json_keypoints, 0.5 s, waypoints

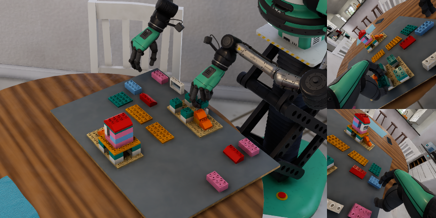R 487 -265 96, 0 0 -100, 100 0 0, 40, tips 15 19 124, 23 74 125, 7 75 125, -10 40 66, -22 39 60. L 428 -9 68, 0 2 -100, -100 0 0, 27, tips 15 -26 124, 23 -67 125, 6 -68 125, -10 -43 56, -22 -42 51. Base. Camera 1376 1079 1162, -46 -64 -62, -81 58 1
{"right": {"points": [487.4, -264.2, 216.2, 457.1, -264.6, 96.2, 517.4, -264.7, 96.1], "thumb": [14.9, 19.1, 124.0], "index": [23.4, 74.3, 124.9], "middle": [6.7, 74.5, 125.1], "ring": [-10.0, 40.0, 65.8], "little": [-21.6, 39.4, 59.6]}, "left": {"points": [428.1, -11.2, 187.5, 404.8, -8.5, 67.6, 451.5, -8.7, 67.5], "thumb": [15.4, -25.9, 124.1], "index": [23.4, -67.4, 125.1], "middle": [6.4, -67.9, 125.0], "ring": [-10.5, -42.6, 55.9], "little": [-21.8, -41.9, 51.0]}, "base": [0.0, 0.0, 0.000]}

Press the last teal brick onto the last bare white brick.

{"right": {"points": [487.3, -262.8, 216.6, 457.2, -263.5, 96.7, 516.9, -263.7, 96.6], "thumb": [14.1, 18.4, 124.1], "index": [23.4, 73.9, 124.9], "ring": [-10.0, 39.9, 65.7], "little": [-21.4, 39.5, 59.7]}, "left": {"points": [425.4, -12.3, 187.5, 409.5, -8.9, 67.6, 441.1, -9.3, 67.5], "thumb": [15.5, -36.9, 121.6], "index": [23.4, -61.3, 124.1], "middle": [6.4, -63.0, 123.0], "ring": [-10.6, -42.3, 56.0], "little": [-21.1, -41.0, 51.6]}}
